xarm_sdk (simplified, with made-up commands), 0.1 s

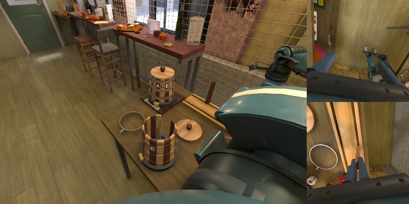R 108 -698 1029, 0 0 -100, 6 -100 0, 7. L 372 411 1297, 0 0 -100, 0 -100 0, 110. Base. Head -43 41. Camera 91 -58 1423, 55 -51 -66, -68 -73 0
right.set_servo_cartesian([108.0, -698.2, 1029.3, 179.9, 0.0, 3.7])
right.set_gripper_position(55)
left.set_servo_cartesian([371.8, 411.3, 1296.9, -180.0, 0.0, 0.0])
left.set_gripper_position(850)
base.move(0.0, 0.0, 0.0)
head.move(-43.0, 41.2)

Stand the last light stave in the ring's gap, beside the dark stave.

right.set_servo_cartesian([114.0, -689.5, 1058.3, 179.9, 0.0, 3.7])
right.set_gripper_position(0)
left.set_servo_cartesian([371.7, 411.6, 1296.8, -180.0, 0.0, 0.0])
base.move(0.1, 0.0, 0.0)
head.move(-42.9, 41.2)
